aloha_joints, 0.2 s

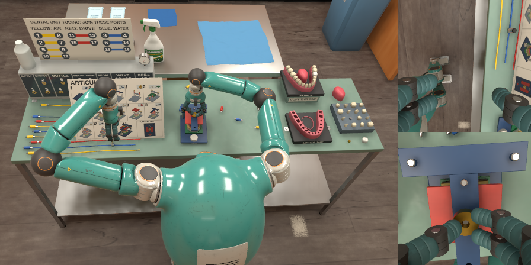R joints 99 35 -64 87 -90 99 -9, 480 -13 133, 0 0 -100, -14 -99 0, 8, tips 0 -11 143, 12 14 146, -12 14 146. L joints 98 106 -45 124 -52 110 45, 286 334 309, 0 0 -100, 99 -13 0, 53, tips 0 36 145, 12 -34 147, -12 -35 147. Torso joints 463. Base. Camera -533 209 1387, 57 -15 -81, -17 -98 6
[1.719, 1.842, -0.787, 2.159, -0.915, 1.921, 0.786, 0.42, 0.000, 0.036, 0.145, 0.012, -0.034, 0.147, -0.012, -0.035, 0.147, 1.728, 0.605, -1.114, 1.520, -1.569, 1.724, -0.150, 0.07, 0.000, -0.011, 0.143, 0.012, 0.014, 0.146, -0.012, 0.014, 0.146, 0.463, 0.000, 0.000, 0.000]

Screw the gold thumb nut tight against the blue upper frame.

[1.720, 1.842, -0.787, 2.157, -0.915, 1.922, 0.785, 0.42, 0.000, 0.036, 0.145, 0.012, -0.035, 0.147, -0.012, -0.035, 0.147, 1.726, 0.604, -1.117, 1.514, -1.570, 1.722, 0.330, 0.00, 0.000, -0.006, 0.141, 0.012, 0.008, 0.144, -0.012, 0.006, 0.143, 0.462, 0.000, 0.000, 0.000]
